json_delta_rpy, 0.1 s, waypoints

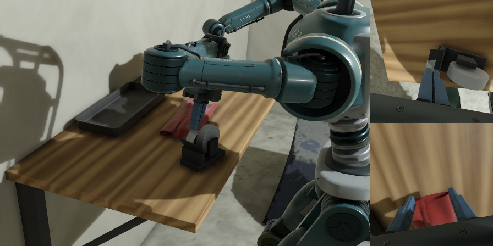R 447 -294 60, 0 0 -100, -100 1 0, 59. L 343 133 127, 9 29 -95, -29 -91 -30, 1. Base. Camera -41 1168 683, 33 -83 -45, -92 -38 2

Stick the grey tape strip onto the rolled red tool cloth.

{"right": {"position": {"x": 0.2, "y": 0.6, "z": 0.3}, "rotation": {"roll": 0.1, "pitch": -0.4, "yaw": 0.0}}, "left": {"position": {"x": -4.2, "y": -12.1, "z": 3.8}, "rotation": {"roll": 4.9, "pitch": -1.3, "yaw": -0.1}, "grip": 0.00}, "base": {"forward": 0.3, "left": 0.0, "turn_left": 0.0}}
